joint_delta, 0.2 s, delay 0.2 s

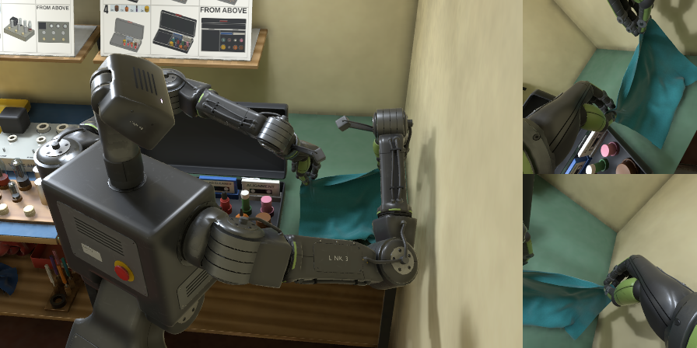R joints 58 40 -33 93 55 -87 11, 578 -250 996, 0 0 -100, 95 32 0, 0, tips 16 46 121, 20 57 125, 4 54 124, -13 52 122, -28 54 109. L joints 93 2 -95 93 55 -85 91, 482 -98 951, -1 1 -100, -100 3 1, 0, tips 17 -44 122, 22 -58 125, 4 -53 124, -12 -53 122, -28 -54 109. Torso joints 401. Base. Camera -543 -721 1953, 62 46 -63, 57 -82 -4

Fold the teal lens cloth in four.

R515479491457498516470500t501511495i500490496m501498499r500500500l500500500 L498517498483500523481500t500487494i499510496m500503499r500499500l500499500 T501 B500500500
